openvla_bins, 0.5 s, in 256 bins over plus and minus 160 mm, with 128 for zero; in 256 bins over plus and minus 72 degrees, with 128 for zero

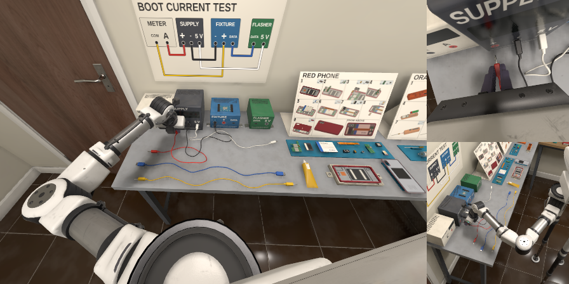R -177 -56 771, 1 27 96, 100 4 -2, 11. Camera 596, 0 -65 -76

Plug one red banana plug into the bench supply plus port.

128 127 129 128 128 128 0
